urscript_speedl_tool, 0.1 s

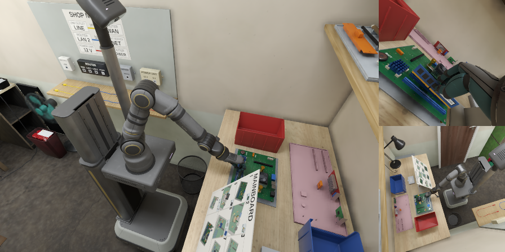R 206 762 504, 26 96 -4, 90 -26 -34, 0, tips 13 35 103, 20 45 105, 5 44 105. Base. Camera 839, -2 69 72, 100 3 0

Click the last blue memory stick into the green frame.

speedl(in_tool([0.000, -0.001, 0.003, 0.00, 0.00, 0.00]), a=5)
rq_move(255)
set_thumb([0.000, 0.000, 0.000])
set_index([0.000, 0.000, 0.000])
set_middle([0.000, 0.000, 0.000])
set_base([0.000, 0.000, 0.00])
